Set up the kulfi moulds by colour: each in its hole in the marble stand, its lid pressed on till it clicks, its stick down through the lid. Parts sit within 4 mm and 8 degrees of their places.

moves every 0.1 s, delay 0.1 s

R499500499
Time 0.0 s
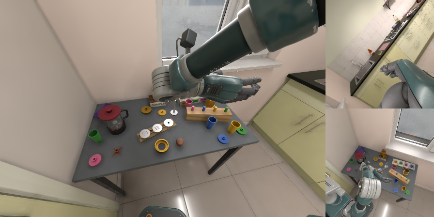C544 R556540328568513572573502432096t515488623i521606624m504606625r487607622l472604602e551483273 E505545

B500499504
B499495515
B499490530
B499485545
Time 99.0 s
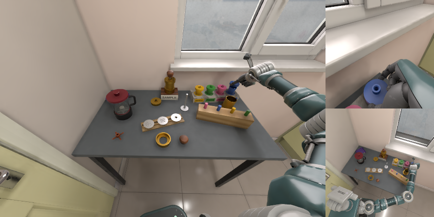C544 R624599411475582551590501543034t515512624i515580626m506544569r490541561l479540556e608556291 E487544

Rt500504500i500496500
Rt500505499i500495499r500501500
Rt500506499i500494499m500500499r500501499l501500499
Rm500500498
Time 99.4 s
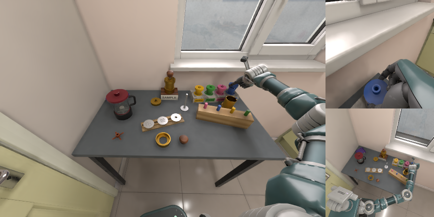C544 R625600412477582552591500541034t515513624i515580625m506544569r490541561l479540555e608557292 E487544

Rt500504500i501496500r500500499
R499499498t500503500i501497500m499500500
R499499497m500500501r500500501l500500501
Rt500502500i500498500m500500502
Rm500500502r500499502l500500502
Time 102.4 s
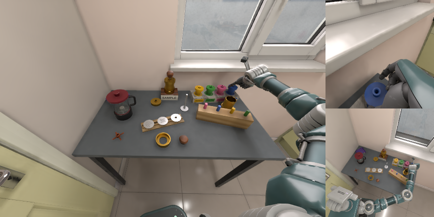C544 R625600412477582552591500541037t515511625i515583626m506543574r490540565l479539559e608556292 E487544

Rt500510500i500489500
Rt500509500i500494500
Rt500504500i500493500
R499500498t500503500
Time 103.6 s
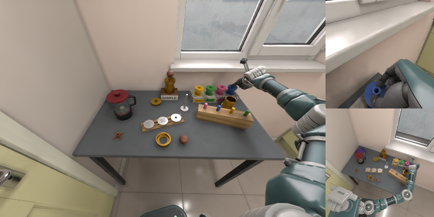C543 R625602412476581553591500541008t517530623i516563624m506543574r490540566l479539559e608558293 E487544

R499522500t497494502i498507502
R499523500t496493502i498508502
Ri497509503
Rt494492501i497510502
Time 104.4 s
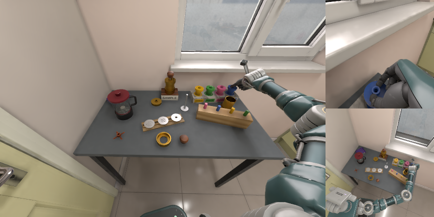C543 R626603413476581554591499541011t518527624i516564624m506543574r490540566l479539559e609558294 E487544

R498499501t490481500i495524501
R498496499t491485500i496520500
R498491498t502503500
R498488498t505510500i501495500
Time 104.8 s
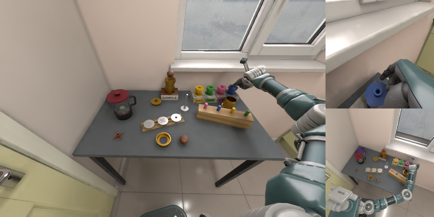C544 R625601412477582552591500541041t509510624i512588625m506543574r490540566l479539559e608557292 E487544

R498490497t506510500i503487500
Rt503506500i503487500
Ri502492500
hold
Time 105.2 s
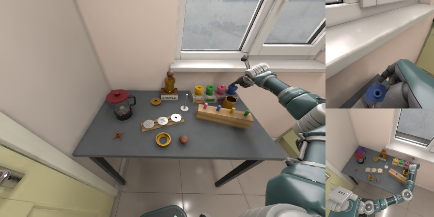C544 R625599412477582552591500541024t515520625i515575626m506543574r490540566l479539559e608556292 E487544

R498498497
R497490490500501500500
R495481479501502500500
R490479463502503501500
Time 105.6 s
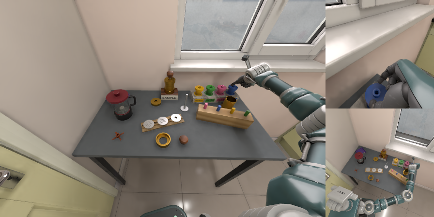C544 R624596408478582552592500539023t515520625i515574626m506543574r490540566l479539559e611555288 E487544

R485484450502504501500t500503500i499497500
R481490443501504501500t500505499i500495499
R478494443501503501500t502517496i502483496m500500498r500500498l500500498
R478497443501503501500t500501500i500498500m500500501r499500500l501500500
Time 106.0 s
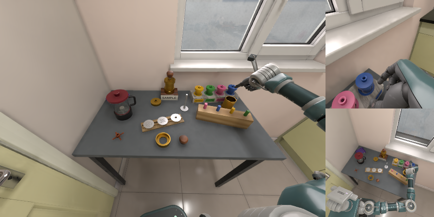C544 R617591388480580556594500534014t515526624i516567624m506543574r490540566l479539559e620555270 E487544

R478499443501503501500t501510498i501490498m500500499r500500499l500500499e512503456
R477500443501503501500t499494502i499506502m500500501r500500501l500500501e510505457
R476502444501503501500
R476504444501504501500
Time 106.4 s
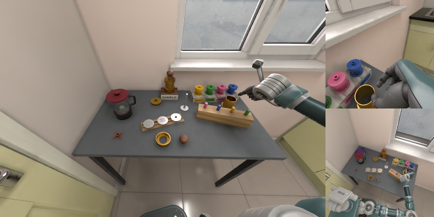C543 R607590363482579559596500529013t515527624i516567625m506543574r490540566l478539559e624555252 E487544

R476507447501504500500
R479510459501504501500
R483513474500503501500
R490510488
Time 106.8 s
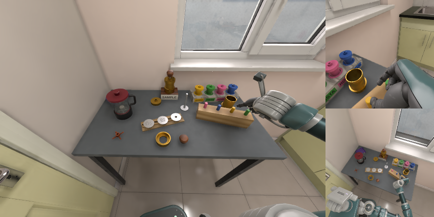C543 R601593349485578561597500524015t515525625i515568626m506543574r490540566l478539559e625554242 E487544

hold
R499500499500500500500
R499500500
hold
hold
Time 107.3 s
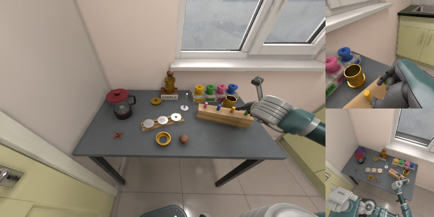C543 R600594348485578561597501524015t515525625i515568626m506543574r490540566l478539559e625554241 E487544

hold
hold
hold
R499500500
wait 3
R498505504
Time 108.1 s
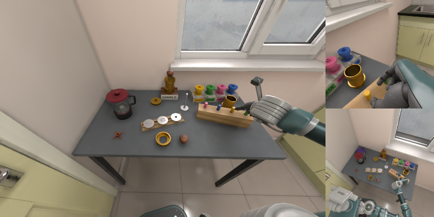C543 R600594349485578561597501524015t515525625i515568626m506543574r490540566l478539559e625554242 E487544

R496510509
R495515512
R495516513t500504500i499497500
R496515512t500507500i500495500
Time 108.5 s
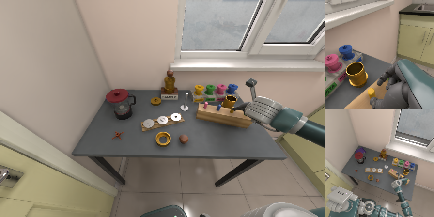C543 R598600353485578561597501524015t515526625i515568626m506543574r490540566l478539559e624554247 E487544

R497511509i500494500
R498506504t500504499i500495499
R498502501t501514495i502485495m500500498r500501498l501500499
Rt500502499i500497499m499500500r500500501l501500500
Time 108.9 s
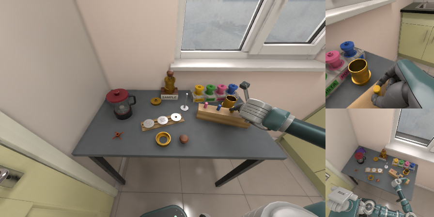C543 R598603356485578561597501524004t515533624i516561625m506543574r490540565l479539559e624554251 E487544

Rt501507498i501492498m500500499r500500499l500500499
Rt502515495i503484495m500500497r500500497l500500498
Rt503524491i504477490r500500497
Rt503522492i504479491m500500497r500500497l501501497
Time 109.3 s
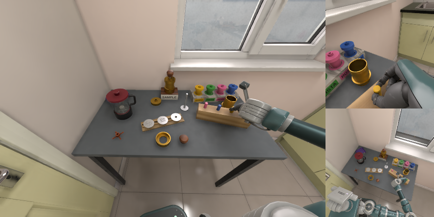C543 R598603356485578561597501524002t515534623i520559625m506543570r490540563l479539557e624554251 E487544

Rt502519493i501482492m500500497r500500497
R500497500t502515495i497484493m500500497l501501498
R500488500t502514496i498485494m500500497r500500497l500500498
R500477499t503513496i501487495m500500497l500500498
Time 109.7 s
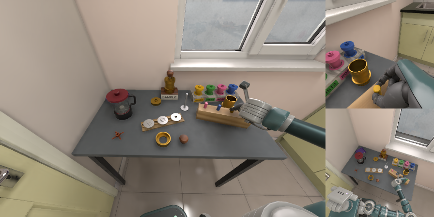C543 R598600356485578561597501524003t515534624i516559625m506544567r490540560l479540554e624554251 E487544

R499469498t503512496i502489496m500500497r500501497l500500498
R499465498t502510497i501491497m500500497l500501498
R499464498m500501498
R498465500r499501499l500501499
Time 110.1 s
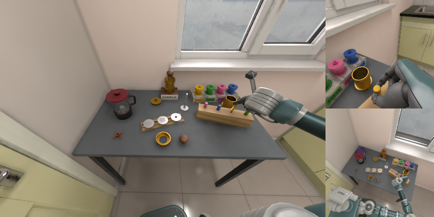C543 R598588356485578561597501524003t516533624i516560625m506544564r490541557l479541552e624554250 E487544

R494470507500498500500m500501499l500501499
R488475518500495500500
R481480530500493500500r500501499
R475483539500493500500
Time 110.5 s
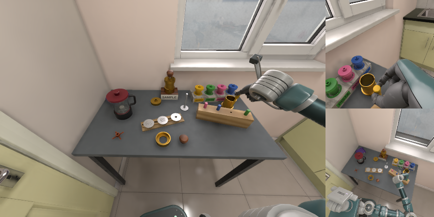C543 R594578363481578560596501529004t516533624i516560625m506545563r490542557l478542551e623554258 E487544

R472487543501494500500
R471489544501494500500
R472491544500494500500
R472493544500494500500
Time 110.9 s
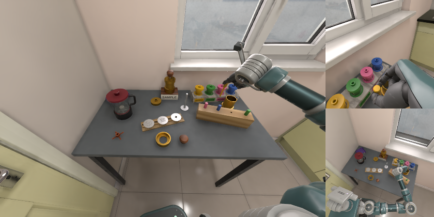C544 R581573383475578557592501538004t516533624i516560625m506545563r490542556l478542551e617554276 E487544

R472495545501493500500
R471497544501493500500
R472500543501493500500
R473503541500494500500
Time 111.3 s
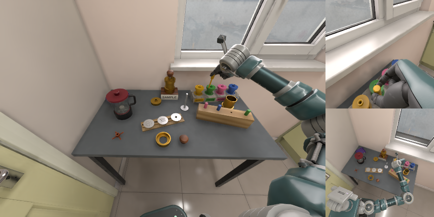C544 R571573399470578555589501546004t516533624i516560625m506545563r490542556l478542551e608555292 E487544

R479508532500494500500
R486511521501495500500
R495508509501497499500
hold
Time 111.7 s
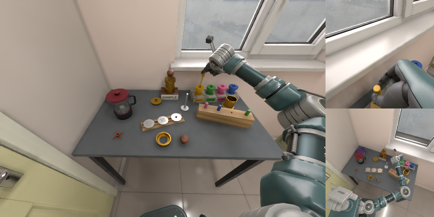C544 R566577409467578553585501552004t516533624i516560625m506545563r490542556l478542551e602556299 E487544

hold
hold
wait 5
R499502499
R499507499
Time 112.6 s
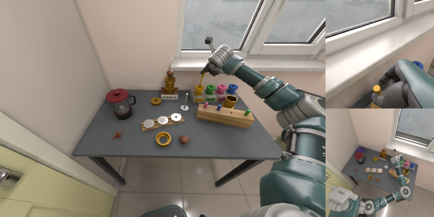C544 R566577409467578553585500552004t516533624i516560625m506545563r490542556l478542551e602556299 E487544

R499510499500500501500
R499509499e503494498
R499507499t500511497i502489497r500501500e502493499
Rt499512496i502488496e501497499
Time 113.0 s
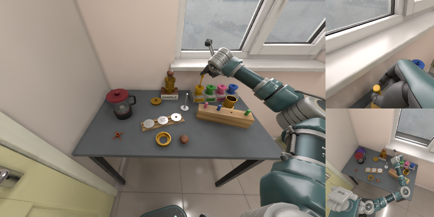C544 R566580410466577553585501552004t517534624i516560625m506545563r490542556l478542551e603555299 E487544

Ri502487496
Ri502488496
Rt498511497
R498502499500500499500
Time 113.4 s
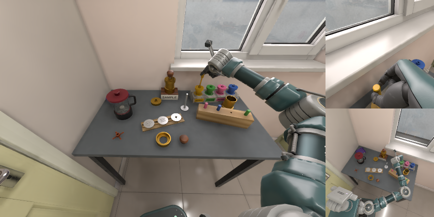C543 R566579410466577554585501552003t517534624i516560625m506545563r490543556l478542551e603555299 E487544

R498498499
R498494498501500498500
R498491498502500498500
R499491498503500498500t500510497i501490497
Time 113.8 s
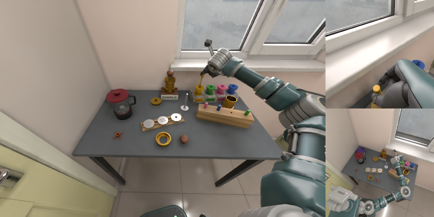C544 R565578409468578554585499553004t515534624i517560625m506545563r490543556l478542551e603554299 E487544

R499494498t501509497i501491497
Rt501508498
Rt501507498i500492497
hold
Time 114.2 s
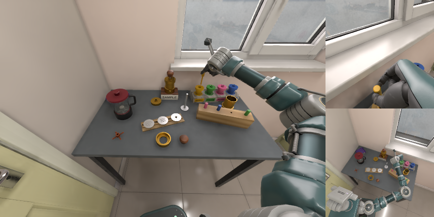C544 R565577409468577556585497552004t514533624i516560625m506545563r490543556l478542551e603554299 E487544

Rt502507498i501493498
R500500498501500501500t502509498i501492498
R500502498t502510497i502491497
R500505498502500501500i501490497
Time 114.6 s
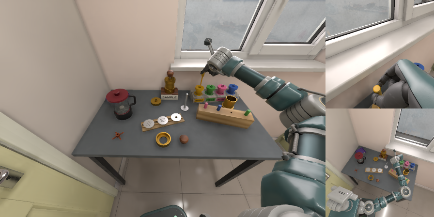C544 R566577409468576556585497552004t515533624i516560625m506545563r490543556l478542551e603555298 E487544

R499507498502500501500
R499508498501500501500t501508498i501491498
R499508499
R499505499t501507498i502492497
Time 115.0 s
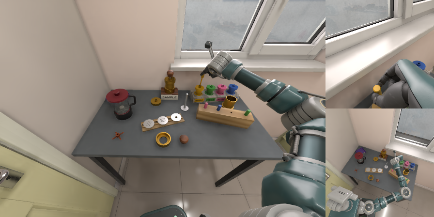C544 R565580409467575557585498552004t515533624i516560625m506545563r490543556l478542551e604556297 E487544

Rt501506499i501494498
Rt500504499i500496499m500500502r500499501l501499501
Rm500500503r500499502l501499502
hold
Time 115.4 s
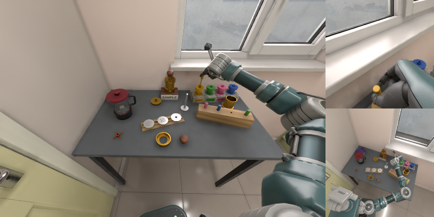C544 R565581409467575557585498552005t515533624i515561625m507545564r490543557l478541552e604556297 E487544

R499504499t501502499i501497499m500499503r500499503l500499502
R499512499m500499503r500499503l500499502
R500520498t501501500i500498499m500499504r500499503l500499503
R500525498t500504499i500497499
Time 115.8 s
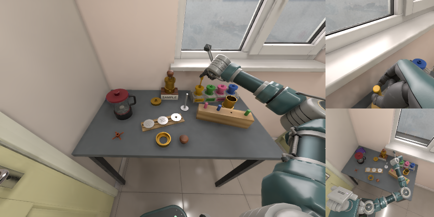C544 R565584409467575557585498552005t515532624i516561625m507544567r490541560l478540554e604557297 E487544

R499525498t501508498i501493498m500500501l501500500
R499522499t501510497i501491497m500500497r500501498l501501498
R499514499
R499507499m500500497r500500497l500500498
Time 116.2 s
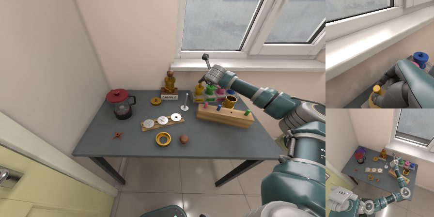C544 R566595409467575557585498552003t515533624i516560625m507543567r490542560l479541554e604560297 E487544

Rt501510497i502491497m500500497r499501497l500500498
Ri502490497
Ri502489497m500501498r500501498l500501498
Rr500501498
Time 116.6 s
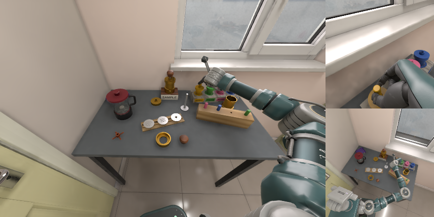C544 R566595409467575557585498552003t516534624i516560625m507543564r490542557l479541552e604560297 E487544

Rm500501499l500501499
Rt500505499i500495499r499500500
R499500499t500501500i500500499m500499501r500499501l500499501
R499501499t500499500i500501500m500499501l500499501
Rt500498500i500502500
Rt500498500i500502500
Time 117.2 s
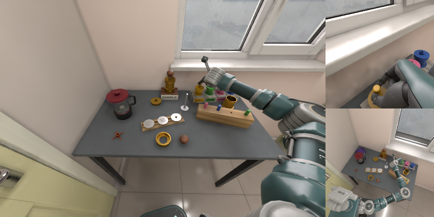C544 R566595409467575557585498552005t516532624i516562625m507544564r490542557l478541552e604560297 E487544

Rt500497500i500502500
Ri500502500
R499496498t500498500i500502500m500500502r500500502l501499502
R501486495t499496500i499505500m500500506r500497503l501498503
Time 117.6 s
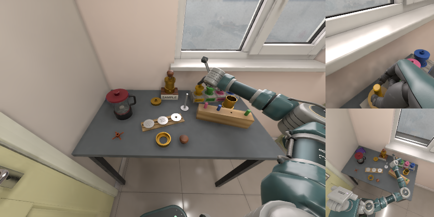C544 R565595409467575557585498552009t516530624i516564625m507544564r490542557l478541552e604560297 E487544

R505475490t499496500r500499506l501499505
R514473478500504500500m499500506r500500504
R522479465499508500500t500498500m499500505r500500503l501499503
R528487457499509500500m500500502r500500502l500500502
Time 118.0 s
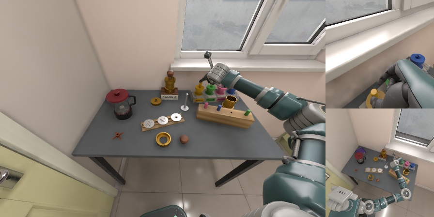C544 R569587403469575558587498549015t515526624i515569625m506543571r490541563l479539557e609558291 E487544

R531494454499508500500m500500502r500500502l500500502
R532499454499508500500r500500502
R532501454499507500500r500500502
R532502454499507500500
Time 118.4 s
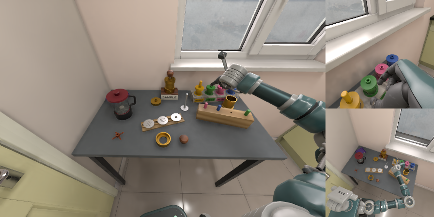C544 R582585386476576561592498539016t515525624i515569625m506543573r490540565l478539559e618556275 E487544

R532504454499507500500
R532504454499507500500
R532505455499507500500e512496451
R533507455499507500500e509497450
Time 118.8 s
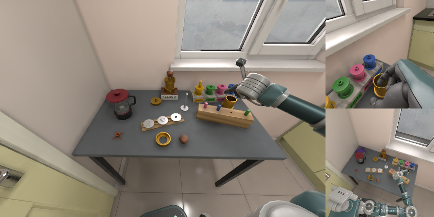C543 R596586368482576562595499530016t515525624i515569625m506543574r490540566l479539559e623554256 E487544

R533508456499508500500e506498450
R532509457499508501500e502496452
R530512460499508501500e500497455
R525514470499508500500
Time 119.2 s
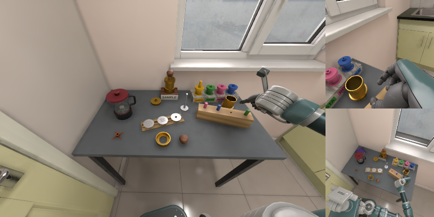C543 R611591348489577563598500518016t515525624i515569625m506543574r490540566l479539559e624553237 E487544

R517513482499508500500
R508509492499505500500
hold
hold
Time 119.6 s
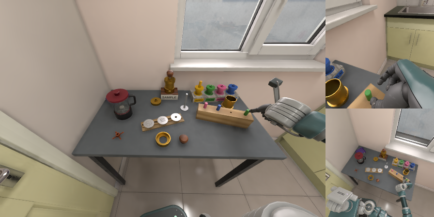C543 R616595343493577563599500510016t515525624i515569625m506543574r490540566l479539559e624552233 E487544

hold
hold
R499500500
R499500501
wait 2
